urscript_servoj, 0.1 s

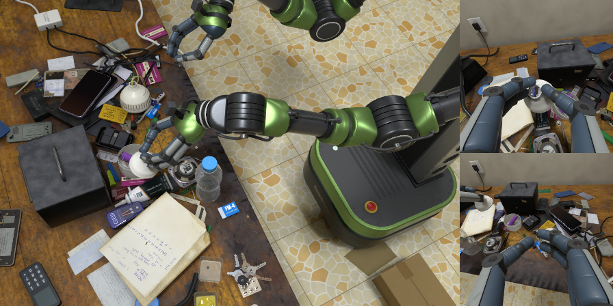R joints 14 31 100 60 -91 65, 752 -235 185, 85 18 -50, 21 -98 0, 6, tips 0 -12 145, 12 11 147, -12 12 147. L joints -16 53 60 26 -59 72, 903 -8 181, 87 7 -49, -3 -98 -20, 13, tips 0 16 144, 12 -9 144, -12 -19 147. Torso joints 445. Camera 982 458 1060, -24 -41 -88, -91 40 7
servoj([0.2441, 0.5393, 1.7417, 1.0527, -1.5805, 1.1305]) # right
rq_move(243) # right
set_thumb([0.000, -0.012, 0.145]) # right
set_index([0.012, 0.011, 0.147]) # right
set_middle([-0.012, 0.012, 0.147]) # right
servoj([-0.2725, 0.9227, 1.0430, 0.4596, -1.0226, 1.2645]) # left
rq_move(229) # left
set_thumb([0.000, 0.016, 0.144]) # left
set_index([0.012, -0.009, 0.144]) # left
set_middle([-0.012, -0.019, 0.147]) # left
set_torso([0.445])

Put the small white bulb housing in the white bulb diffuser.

rq_move(242) # right
set_middle([-0.012, 0.011, 0.147]) # right
servoj([-0.3340, 0.9301, 0.9317, 0.4403, -0.8474, 1.2486]) # left
rq_move(255) # left
set_thumb([0.000, 0.010, 0.141]) # left
set_middle([-0.012, -0.007, 0.143]) # left
